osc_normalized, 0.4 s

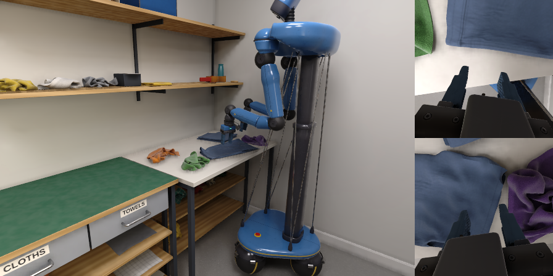R 407 -197 934, 19 -2 -98, -3 -100 2, 50. L 331 194 927, 13 -4 -99, -41 -91 -2, 50. Base. Camera -503 1609 1383, 56 -79 -25, -82 -58 1

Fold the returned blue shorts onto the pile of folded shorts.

[0.058, -0.014, 0.015, 0.024, 0.026, -0.080, -0.06, -0.011, -0.014, 0.007, -0.009, 0.010, 0.091, -0.07, 0.000, 0.000, 0.000]
